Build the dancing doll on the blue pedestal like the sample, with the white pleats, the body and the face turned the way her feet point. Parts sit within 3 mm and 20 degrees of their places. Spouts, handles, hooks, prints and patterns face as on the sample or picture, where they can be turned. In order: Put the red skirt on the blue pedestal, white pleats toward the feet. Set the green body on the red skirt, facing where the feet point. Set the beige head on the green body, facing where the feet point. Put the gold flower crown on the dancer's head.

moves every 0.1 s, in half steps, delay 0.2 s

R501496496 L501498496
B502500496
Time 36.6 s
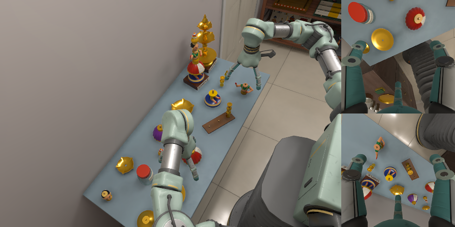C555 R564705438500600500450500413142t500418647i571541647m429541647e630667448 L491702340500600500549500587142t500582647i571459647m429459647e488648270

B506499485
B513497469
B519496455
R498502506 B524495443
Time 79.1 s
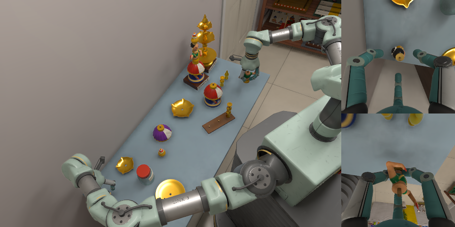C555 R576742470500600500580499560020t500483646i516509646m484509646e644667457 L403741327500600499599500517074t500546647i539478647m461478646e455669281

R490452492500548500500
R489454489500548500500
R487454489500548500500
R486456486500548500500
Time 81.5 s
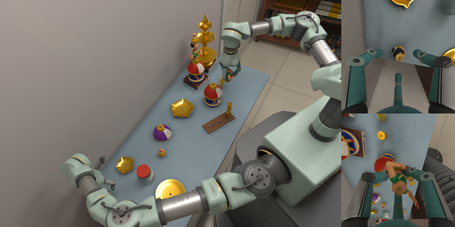C555 R547716451500600499548499412020t500483646i516509646m484509646e617659455 L403741327500600499599500517074t500546647i539478647m461478646e455669281

R458488486499548502500
R460488493499548502500
R461492506500546500500
R462498520500540500500
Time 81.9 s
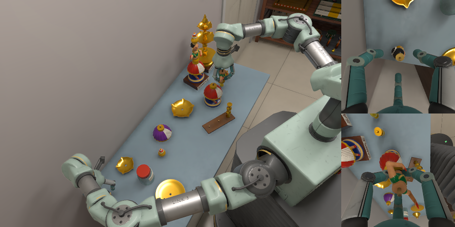C555 R538714448500600499517499401020t500483646i516509646m484509646e609659453 L403741327500600499599500517074t500546647i539478647m461478646e455669281

R472514521502530501500
R485526516502518501500
R497524507
hold
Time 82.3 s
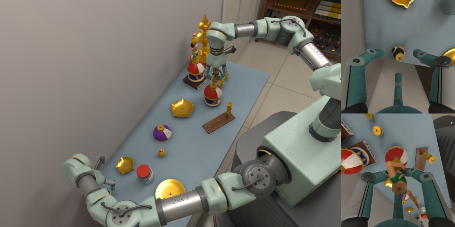C555 R531714450500600499492499400020t500483646i516509646m484509646e602660451 L403741327500600499599500517074t500546647i539478647m461478646e455669280

hold
hold
Ri485494493m515495493
hold
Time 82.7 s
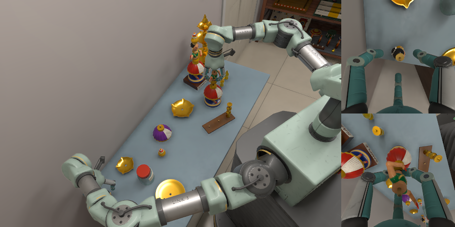C555 R530717451500600500488500401020t500483646i516509646m484509646e601662451 L403741327500600499599500517074t500546647i539478647m461478646e455669280

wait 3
R503498499
R501502498498500499500
R499508497499500497500
R499510497
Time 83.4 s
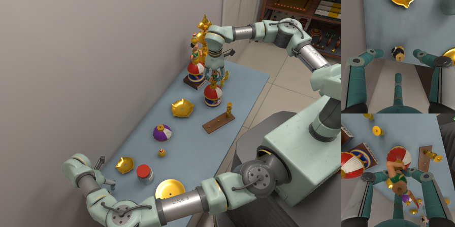C555 R530717451500600500488500401020t500483646i516510646m484510646e601662451 L403741327500600499599500517074t500546647i539478647m461478646e455669280

R501510498
R503508499
R504508500
R504510500
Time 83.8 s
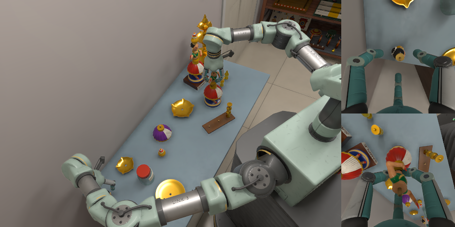C555 R530719451501600499488499401020t500483646i516510646m484510646e600663450 L403741327500600499599500517074t500546647i539478647m461478646e455669280

R504512500
R503496499
hold
hold
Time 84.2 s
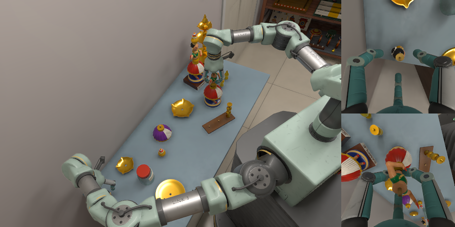C555 R530721451501600499488499401020t500483646i516510646m484510646e600664451 L403741327500600499599500517074t500546647i539478647m461478646e455669280

hold
hold
hold
R503488499
R503480499
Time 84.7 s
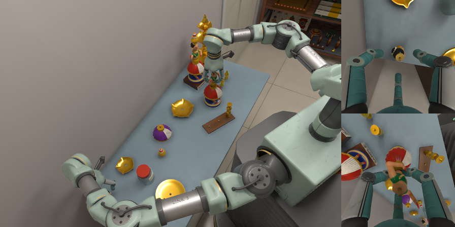C555 R530720451501600499488500401020t500483646i516510646m484510646e600664451 L403741327500600499599500517074t500546647i539478647m461478646e455669280

R503480499
hold
hold
hold
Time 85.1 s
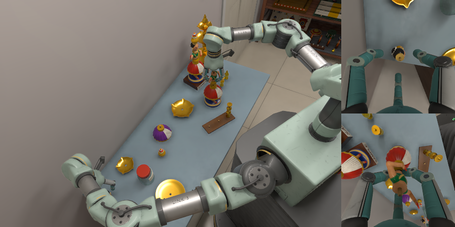C555 R530718451501600499488500401020t500483646i516510646m484510646e600662450 L403741327500600499599500517074t500546647i539478647m461478646e455669280

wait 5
R504500500498500499500
R504502500499500497500
R504506500
R503506499499500497500
R503506499
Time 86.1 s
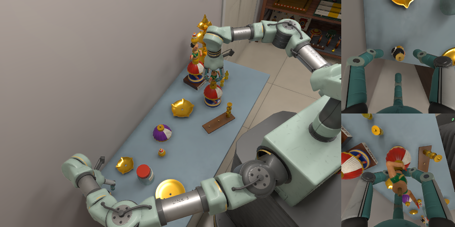C555 R530718451502600499488499401020t500483646i516510646m484510646e600662450 L403741327500600499599500517074t500546647i539478647m461478646e455669280

R503506499
R503508499
R503510499
R503510499
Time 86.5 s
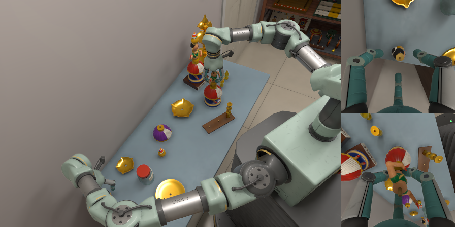C555 R530720451503600498488499401020t500483646i516510646m484510646e599663450 L403741327500600499599500517074t500546647i539478647m461478646e455669280

R503510499
R504510500
R505508498
R504504500
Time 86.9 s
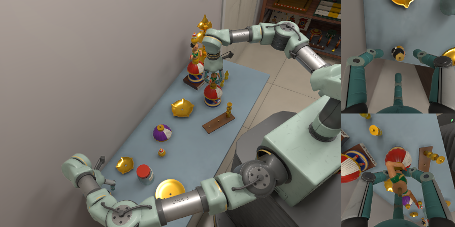C555 R530722451503600498488499401020t500483646i516510646m484510646e599664450 L403741327500600499599500517074t500546647i539478647m461478646e455669280

R503502499
hold
hold
Rt500506497i488495494m511496495 L503510499t500496500i496502500m504502500
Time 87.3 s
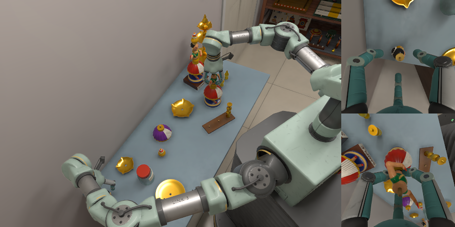C555 R530723451503600498488499401020t500483646i516510646m484510646e599665450 L403741327500600499599500517074t500546647i539478647m461478646e455669280

R503498499t500502499i496498498m504499498 L502524501t500488500i490506500m510506500
Rt500499500i501500500m499500500 L502544501t500488500i490506500m510506500
Rt500498500i502501500m498501500 L500556500t500488500i489506500m510506500
Rt500497500i502502500m497502500 L503554499t500488500i489506500m510506500
Rt500496500i503502500m497502500 L503542499t500495500i493504500m507504500
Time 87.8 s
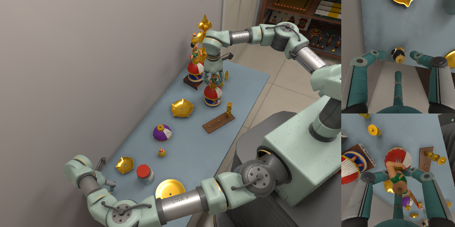C555 R530723451503600498488499401022t500482646i517510646m483510646e599665450 L403745327500600499599500517056t500536647i531482647m468482646e455670282

Rt500489500i508505500m492505500 L503524499t500496499i495503498m505503499
R504496500i508504500 Lt500492497i491505496m509505497
Rm494503500 Lm509505497
Li491505497m509505497
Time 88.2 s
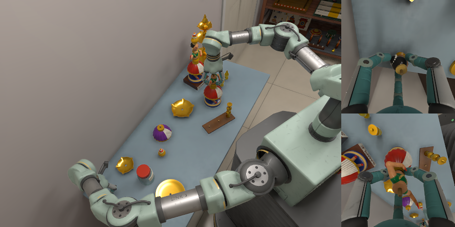C555 R530723451503600498488499401033t500476646i521513646m479513646e599665450 L402753327500600499599500517037t500526647i522487646m476487646e454672283

Rt500499501 Lt500493498m509505497
hold
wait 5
R503496499t500492500i507504501m493504501 L503488497
R503494499 L504472500
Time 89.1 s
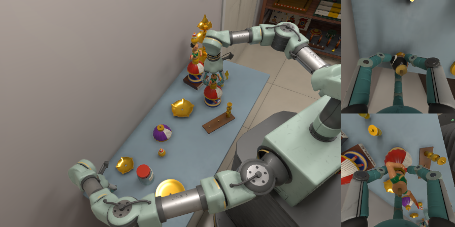C555 R530723451503600498488499401046t500469647i527516646m473516646e599665450 L402753327500600500599500517035t500525646i522488646m477487646e454672284

R503484499i506503500m494503500 L507442503
R505470498 L515416512
R505444498 L533400532500498500500
R505424498 L552402553500496500500
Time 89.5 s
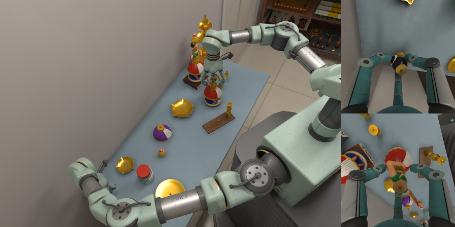C555 R530722451503600498488499401061t500461647i533519647m467519647e599665450 L403748327500600499599500517035t500525646i522488646m477487646e455671283

R507414498 L570416575
R516418498 L580434585500496500500
R541438495 L586452594500494500500
R570462491502500501500 L589462597500494500500e489470549
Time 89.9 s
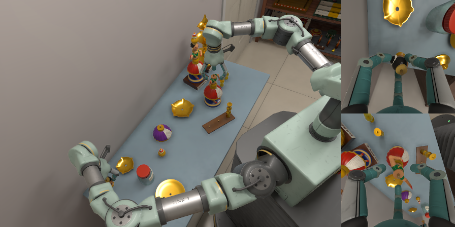C555 R530710451503600498488499401062t500461647i534520647m466519646e600657449 L411732337500600500598500518035t500525646i522488646m477487646e455667281

R600486481 L590466600500494500500e488472558
R619502471501500503500 L592466599e488470568
R625508455 L592468599500496500500e489478571
R622512440 L591468598500496500500e491478578
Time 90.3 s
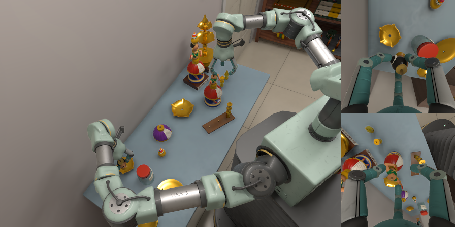C555 R542704449502600499488500401062t500461647i534520647m466519646e609652452 L426726354499600499598501522035t500525646i522488646m477487646e454663287

R613510424500500500500 L591468598501494498500e494476588
R602514415 L591468598501494498500
R583524419500500500500 L591470598501494498500
R564538429499500502500 L590468600
